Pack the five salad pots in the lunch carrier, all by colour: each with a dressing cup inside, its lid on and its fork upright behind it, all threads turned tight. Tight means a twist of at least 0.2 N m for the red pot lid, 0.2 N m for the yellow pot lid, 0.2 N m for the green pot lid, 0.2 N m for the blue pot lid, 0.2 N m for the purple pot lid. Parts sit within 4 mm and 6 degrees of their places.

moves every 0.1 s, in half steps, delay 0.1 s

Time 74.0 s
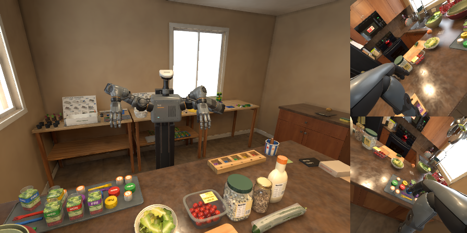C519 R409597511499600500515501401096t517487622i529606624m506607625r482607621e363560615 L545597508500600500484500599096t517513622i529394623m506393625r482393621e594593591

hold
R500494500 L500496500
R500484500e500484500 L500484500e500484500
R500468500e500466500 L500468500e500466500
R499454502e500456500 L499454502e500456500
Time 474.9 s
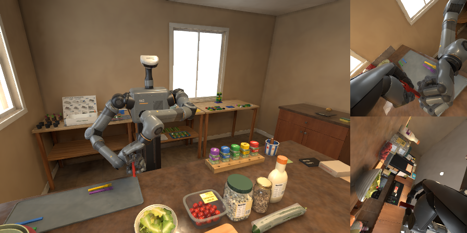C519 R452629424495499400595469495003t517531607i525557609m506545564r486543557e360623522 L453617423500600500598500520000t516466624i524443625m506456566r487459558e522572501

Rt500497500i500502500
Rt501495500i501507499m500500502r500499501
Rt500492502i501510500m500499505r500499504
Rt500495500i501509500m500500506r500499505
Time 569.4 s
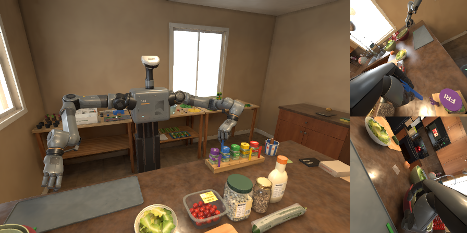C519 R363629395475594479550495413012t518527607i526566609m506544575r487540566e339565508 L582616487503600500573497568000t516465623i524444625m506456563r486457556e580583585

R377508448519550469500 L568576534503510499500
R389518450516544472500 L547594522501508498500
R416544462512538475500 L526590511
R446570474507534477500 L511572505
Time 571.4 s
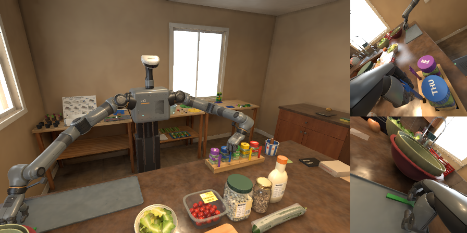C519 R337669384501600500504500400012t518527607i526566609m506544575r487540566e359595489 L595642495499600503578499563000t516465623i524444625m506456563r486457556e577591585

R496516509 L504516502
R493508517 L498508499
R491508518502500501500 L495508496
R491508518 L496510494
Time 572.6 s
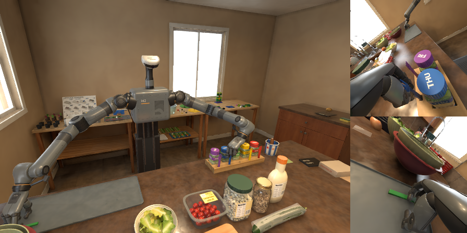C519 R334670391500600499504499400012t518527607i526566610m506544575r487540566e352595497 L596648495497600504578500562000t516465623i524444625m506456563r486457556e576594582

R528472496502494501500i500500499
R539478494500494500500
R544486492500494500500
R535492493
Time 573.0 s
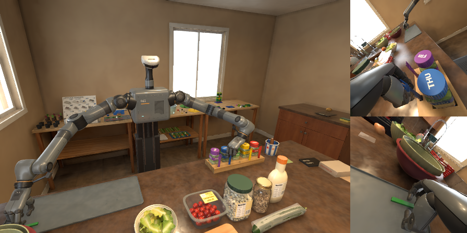C519 R341665390500600500508500400012t518527607i526566609m506544575r487540566e349592499 L596648495497600504578500562000t516465623i524444625m506456563r486457556e576595582

hold
hold
R499500502
hold
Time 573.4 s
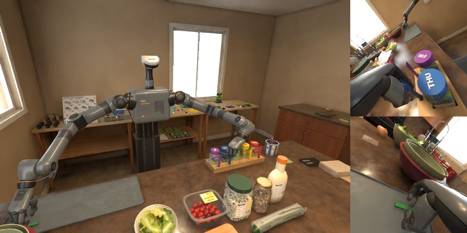C519 R343665390500600500509500400012t518527607i526566609m506544575r487540566e349592499 L596648495497600504578500562000t516465623i524444625m506456563r486457556e576595583

hold
R502520494500504500500 L499512502
R506540490500508500500 L499524502
R506546490 L500528500e499504497
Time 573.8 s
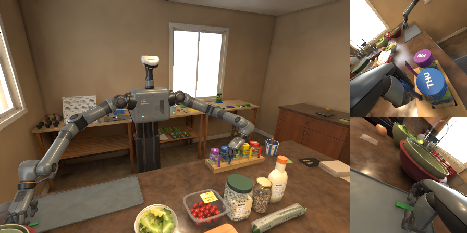C519 R344669389500600500506500400012t518527607i526566609m506544575r487540566e351594497 L595650496497600504578500562000t516465623i524444625m506456563r486457556e576595582

R502536494 L501524498
R500520500 L500514500
R499508502500500500500
Rt499499501
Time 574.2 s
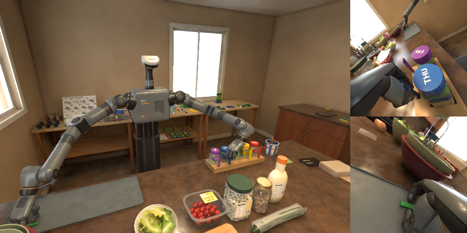C519 R344673388500600500505500400011t518527607i526566609m506544575r487540566e354597496 L596652496497600503578500563000t516465623i524444625m506456563r486457556e576595582

hold
hold
R499504502
R499502502t499498501
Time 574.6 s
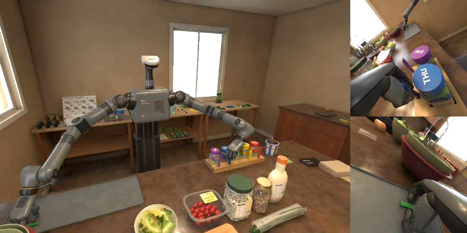C519 R344673388500600500505500400011t518527607i526566609m506544575r487540566e354597495 L596652496497600503578500563000t516465623i524444625m506456563r486457556e576596582

R500500500
hold
hold
Rt500504500i500495500 Lt503492498i499508497
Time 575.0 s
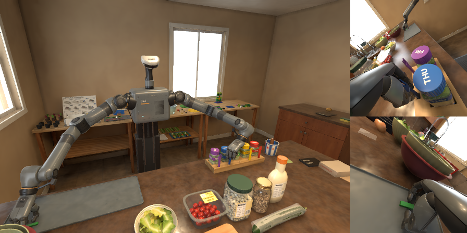C519 R344673388500600500505500400013t517526607i526566609m506544575r487540566e354597496 L596652495497600504578500563000t516465623i524444625m506456563r486457556e576596582

Lt500499500i500501500
Rt500504500i499495500 Lt500501500i500499500
Rt500503500i499495500 L500506500t500501500i500498500
Ri499495500 Lt500502500i500498500
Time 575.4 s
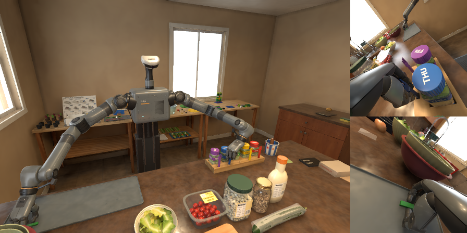C519 R344673388500600500505500400006t517530607i525561609m506544575r487540566e354597496 L596653495497600504578500562001t516467624i524442625m506456563r486457556e576596582

Rt500502500i499495500 Lt500502500i500498500
Rt500502500i499495500 Lt501509500i501491500m500501504r500502504
Rt500499500i500499500 Lt501512500i501487500m500501507r500503506
Rt501501499i500498498m500500499r500500499 Lt501510500m500501509r500502507
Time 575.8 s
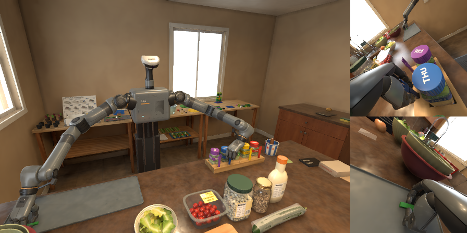C519 R344673388500600500505500400002t517532608i525556609m506544575r487540566e354596496 L596653495497600504578500562009t516472624i525437625m506456565r487458558e576596582

Rt501503498m500500497r500500497 Lm500500506r500501506
Rt501505498i500496498 Lm500499505r500500505
Rm500500497r500500497
Rt500504500m500500497r500500497
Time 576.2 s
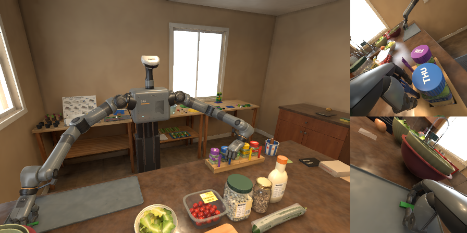C519 R344673388500600500505500400002t517532607i525556608m506544572r487540564e354597496 L596653495497600504578500562021t517480624i526428625m506456574r487460566e576596582

Rm500500497r500500497 Lm500500501
Rm500500497r500500497 L500492500
L502476501
R500496500t501503499m500500497r500501498 L502456501
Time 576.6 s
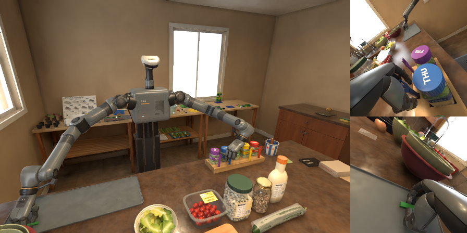C519 R344673388500600500505500400001t517532607i525556609m506544568r487540560e354596496 L596651495497600504578500563021t517480624i526428625m506456575r487460566e576595582

R500492500 L500436500
R497474501 L494424498
R497448501m500501499r500501499 L485420494
R499414502 L461430484500504500500
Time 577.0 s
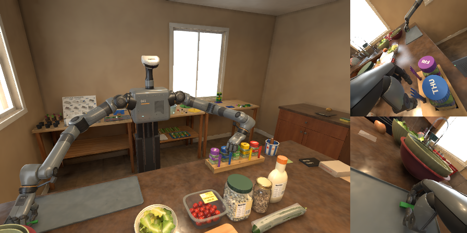C519 R344667388500600500505500400001t517532607i525556609m506544566r487541559e351594497 L594636495497600504578500563021t517480624i526428625m506456575r487460566e578590584

R500386500 L433448468500506500500
R502376501498496504500 L409464454500506500500e500500478
R509386504497490512500 L393474445500508500500e499502471
R526410511495484522500 L383476442498508499500
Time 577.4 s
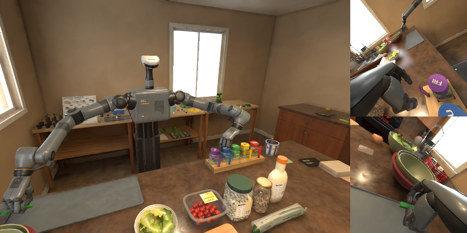C519 R344645388497600499507499400002t517532607i525556609m506545565r487542558e346584500 L580628487498600504580499559021t517480624i526428625m506456575r487460566e578589581

R552440521494478526500e477438530 L381476443497508501500
R582466531490474530500e481444531 L382476441497510501500
R610484543484470534500 L383476442498510499500
R627494550478466538500 L382476441498510499500
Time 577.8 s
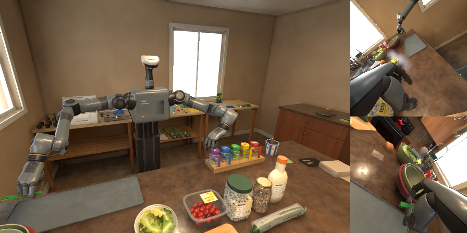C519 R357634393477597490524495403002t517532607i525556609m506545565r487542558e340571506 L554623474498600503584500554021t517480624i526428625m506456575r487460566e577591571

R631500556475462540500 L383476443498512499500
R631500556468458541500 L381474443497512501500
R628498552462456541500 L381476443497512501500
R625498553457454536500 L381476443498510499500
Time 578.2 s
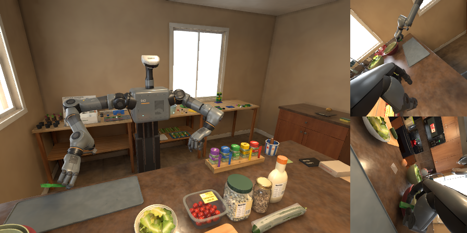C519 R388632406456578456558486419002t517532607i525556609m506545565r487542558e338576513 L526617459499600502589500545021t517480624i526428625m506456575r487460566e570593548

R625500553452454532500 L383476443498510499500
R624500555450456527500e515596528 L383476443497510501500
R623500552448456522500e522592526 L381476443497510501500
R622502550449458518500e530590523 L382476441498510499500
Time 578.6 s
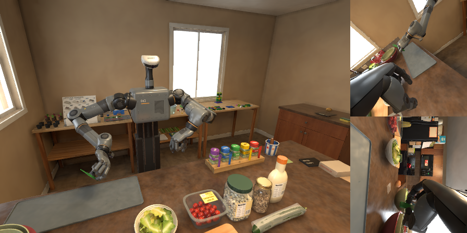C519 R414630417465547419583476450002t517532607i525556609m506545565r487542558e340594518 L501612446499600502592500538021t517480624i526428625m506456575r487460566e558590529

R622504550452462513500e536582517 L382476441498510499500
R623502548454464507500e540570503 L385478444497508501500
R623504548457466504500e541558489 L392480447497506501500
R624506546465470501500 L410494455497506501500
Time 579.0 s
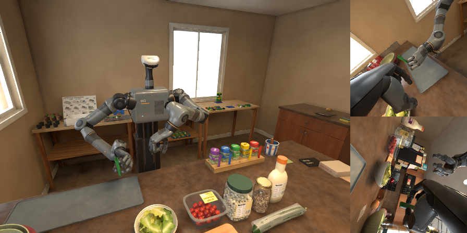C519 R437629426484518403593470479002t517532607i525556609m506545565r487542558e346607520 L480608435500600501594500533021t517480624i526428625m506456575r487460566e544585516

R623506544472476499500 L434516466497506501500
R612504539483484500500 L460540477
R591504531493492501500 L483556489
R561502520497496501500 L497550497
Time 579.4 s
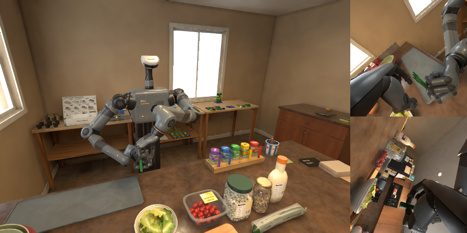C519 R461630436498501400594467498002t517532607i525556609m506545565r487542558e357618516 L467612428500600501596500530021t517480624i526428625m506456575r487460566e530581509

R527500509 L502524501
R506500502
L497500501
R498500499
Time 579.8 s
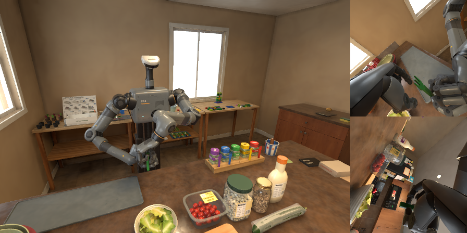C519 R467630438499500400595468499002t517532607i525556609m506545565r487542558e363623516 L467617428500600500595500530021t517480624i526428625m506456575r487460566e530585510

hold
hold
L504498502
L502498501
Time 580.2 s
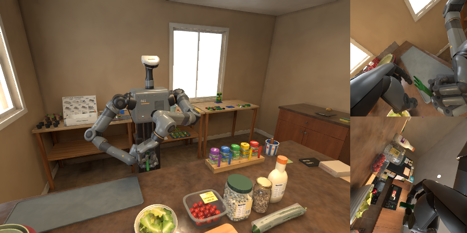C519 R467630438499500400595468499002t517532607i525556609m506545565r487542558e363623516 L467617428500600500595500530021t517480624i526428625m506456575r487460566e530585510

L500500500
hold
hold
R496500479501492503500i500495498 Lt500497500i500504500
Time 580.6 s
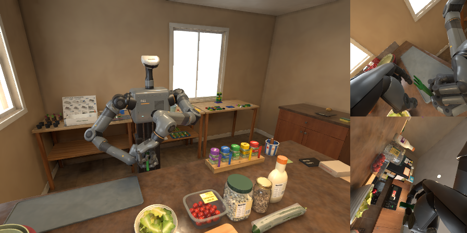C519 R467630438499500400595468499002t517532607i525556609m506545565r487542558e362622516 L467617428500600500595500530021t517480624i526428625m506456575r487460566e530585510

R491500459500486504500t501504498m500500499r500501499 Lt500495500i499506500
R491500453500490504500t501505498 Lt500495500i499506500
R494500461i500495497 Lt500495500i499506500
R498498478 Lt500496500i499507500
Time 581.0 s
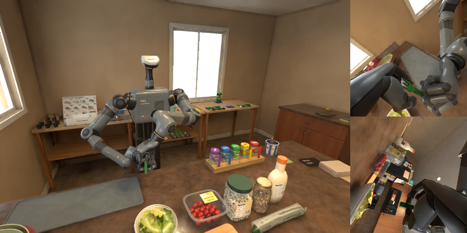C519 R466630430506500400595470505002t517532607i525555609m506545564r486543557e360618510 L467618428500600500595500530014t517475624i525434625m506456575r487460566e530585510

Lt500496500i499507500
R501498503 Lt500496500i499507500
Lt500495500i499507499
Lt500495500i499507499
